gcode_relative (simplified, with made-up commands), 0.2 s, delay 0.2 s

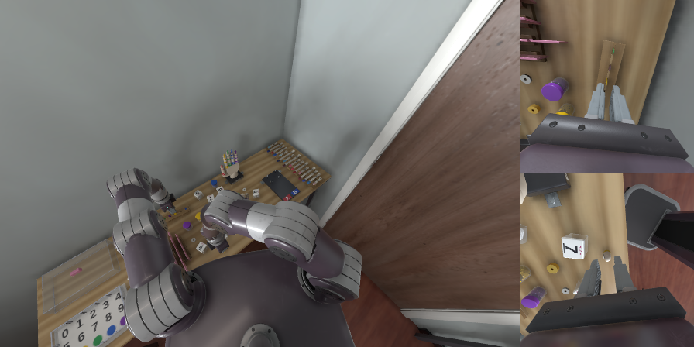R 272 134 73, 0 0 -100, -86 -52 0, 26. L 503 397 71, 0 1 -100, 92 39 0, 15. Base. Camera 17 -9 939, 60 -9 -79, -15 -99 0

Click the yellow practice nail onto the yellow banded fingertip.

T1 G91 G1 X0.1 Y1.6 Z-10.2 A-0.1 B0.0 C0.7 S26.5
T2 G91 G1 X0.0 Y0.2 Z-8.0
